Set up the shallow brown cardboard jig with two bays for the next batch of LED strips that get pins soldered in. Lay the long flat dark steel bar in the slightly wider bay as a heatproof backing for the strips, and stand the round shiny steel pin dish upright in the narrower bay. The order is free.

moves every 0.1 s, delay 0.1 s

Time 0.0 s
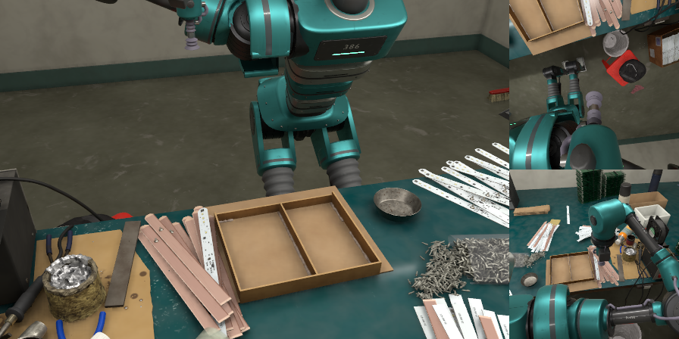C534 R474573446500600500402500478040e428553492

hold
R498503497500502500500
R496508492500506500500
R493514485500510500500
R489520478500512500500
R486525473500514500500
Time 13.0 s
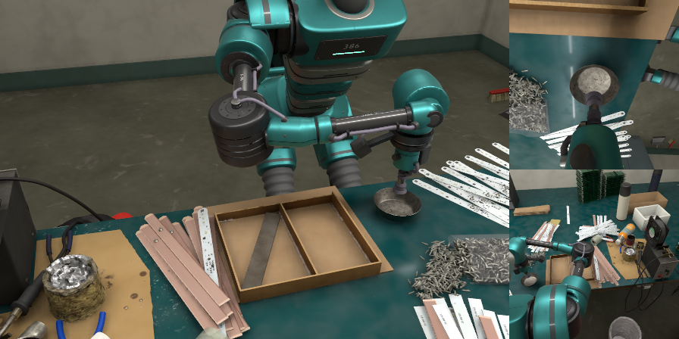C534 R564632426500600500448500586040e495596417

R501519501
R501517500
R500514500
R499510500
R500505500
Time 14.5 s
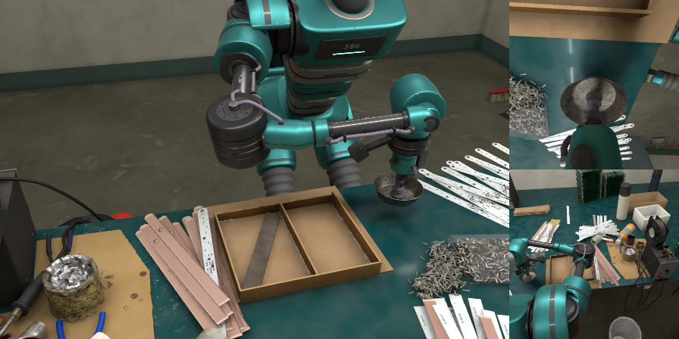C534 R560630424500600500448500586000e489594417

R464495478
R462499477
R461501477
R463503478
R467505480
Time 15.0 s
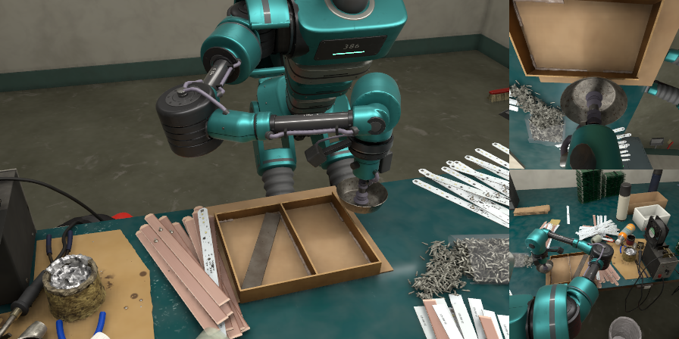C534 R540628412500600500448500586000e470592422

R475508485
R483511490
R491510494
R496507497
R499504499
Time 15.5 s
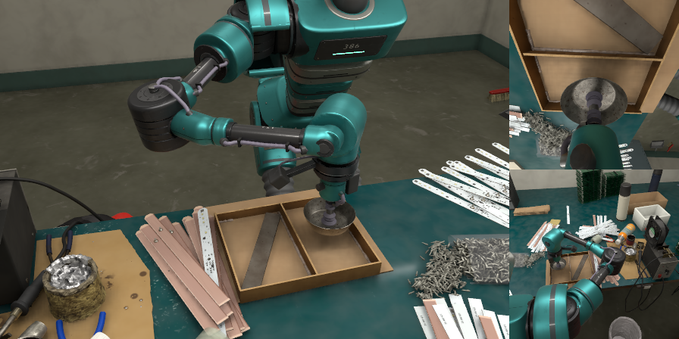C534 R530632406500600500448500586000e463593426

hold
hold
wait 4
R500504500
R500509500
R500511500
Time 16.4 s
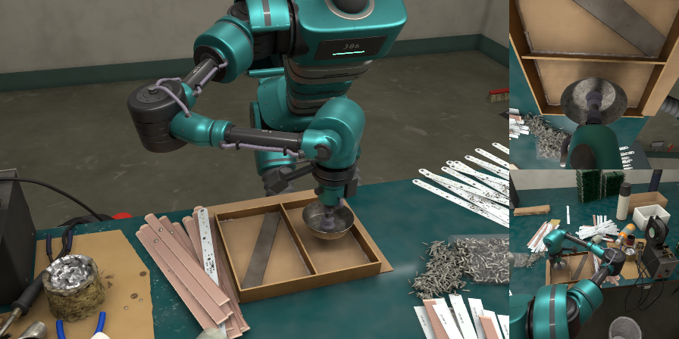C534 R530634405500600500448500586000e463594426

R500511500
R500510500
R500509500
R500506500
R500504500
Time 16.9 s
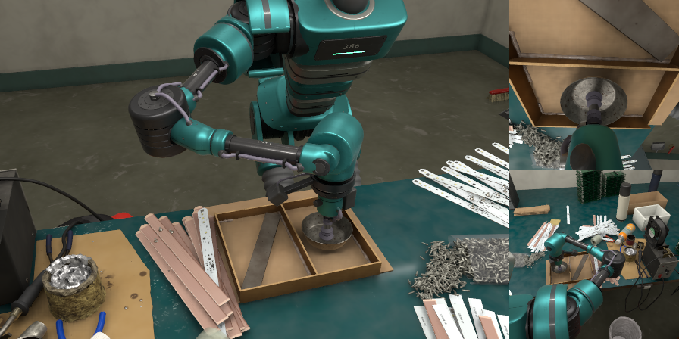C534 R530640405500600500448500586000e463596426

hold
hold
hold
hold
R500501500500500500530
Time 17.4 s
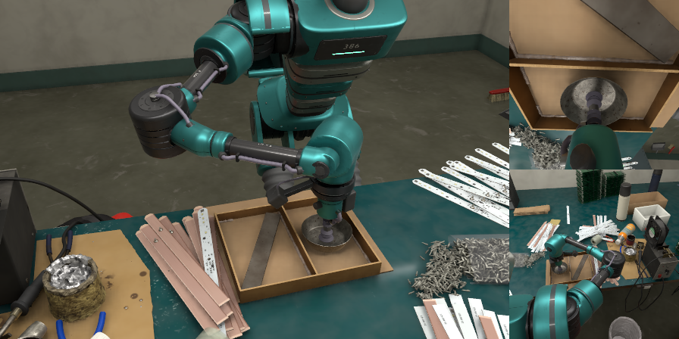C534 R530640405500600500448500586000e463597426

hold
hold
hold
hold
hold
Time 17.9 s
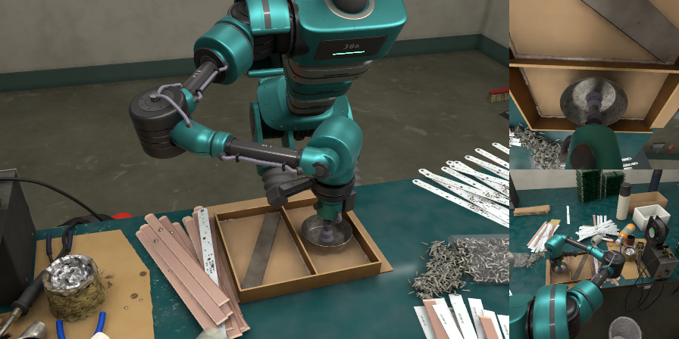C534 R530640405500600500448500586040e463597427

hold
R500498500
R500494500
R500487500
R500480500
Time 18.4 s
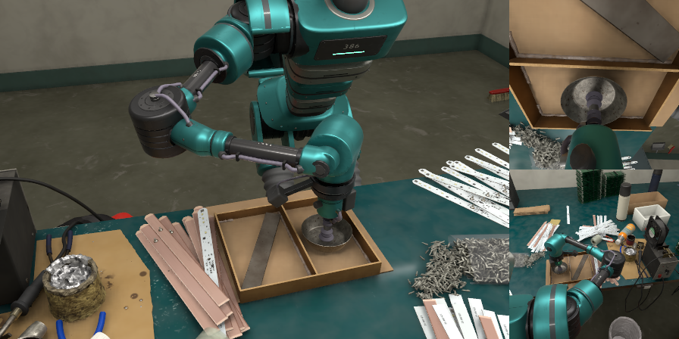C534 R530638405500600500448500586040e463595426

R500473501
R498467504
R496464510
R494467516e494483501
R493474519
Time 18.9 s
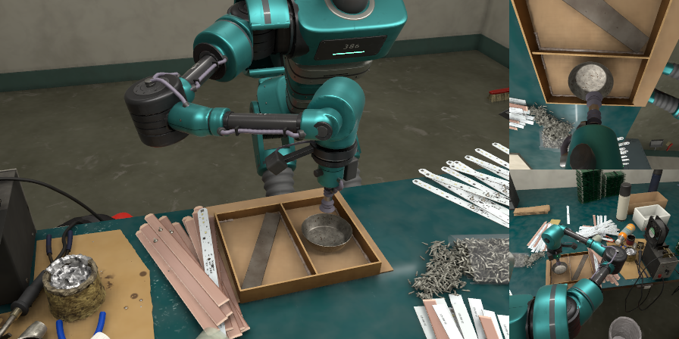C534 R528622409500600500448501586040e461588426

R494482518
R495488514e493491503
R497493508
R499497503
hold
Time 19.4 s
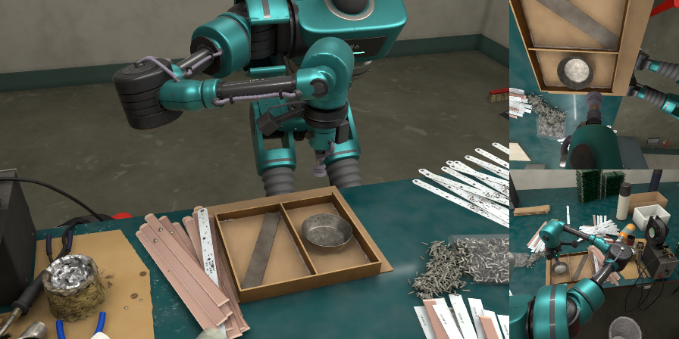C534 R526614416500600500448500586040e458584427

R500500500
hold
hold
hold
hold
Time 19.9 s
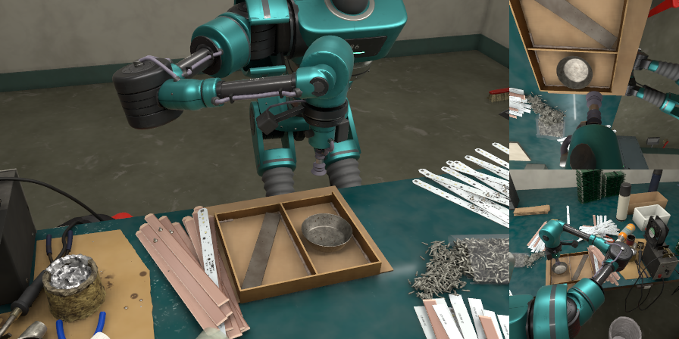C534 R526614416500600500448500586040e458584427

hold
hold
hold
hold
hold
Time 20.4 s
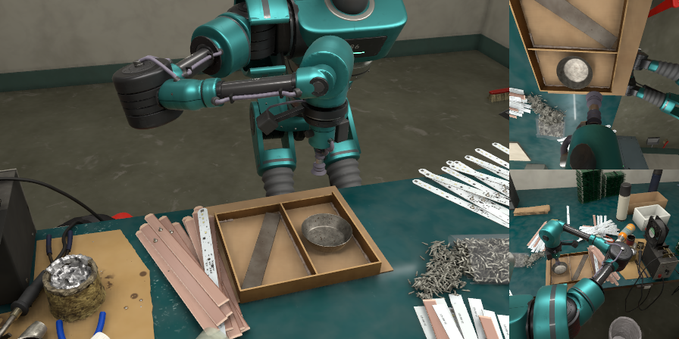C534 R526614416500600500448500586040e458584427

done
